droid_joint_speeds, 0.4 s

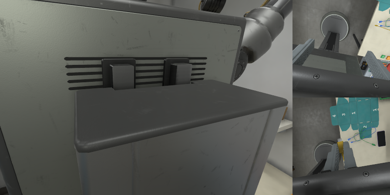R joints 16 134 13 134 -58 36 146, 344 -410 626, 33 3 -94, 10 -99 0, 11. L joints 162 -3 -103 112 -31 57 -130, 256 -58 640, 0 0 -100, 0 -100 0, 110. Torso joints 913. Base. Camera -226 85 653, 86 -39 -32, -41 -91 3

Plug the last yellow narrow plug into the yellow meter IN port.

[0.03, 0.00, -0.01, 0.01, -0.01, 0.01, 0.00, 1.00, 0.01, 0.00, 0.01, 0.01, 0.00, 0.00, 0.02, 0.00, 0.000, 0.127, 0.000, 0.004]
